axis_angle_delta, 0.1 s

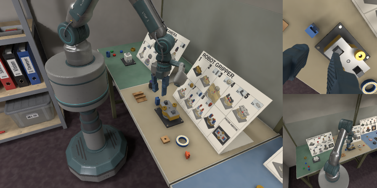R 347 -442 120, -1 -10 -100, 46 -89 8, 35. Base. Camera -60 -1056 706, 33 70 -63, 91 -42 0

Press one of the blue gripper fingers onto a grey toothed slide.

position: 0.7 2.1 -0.8; rotation: 0.06 0.03 1.00 24.2
base: 0.0 0.0 0.0
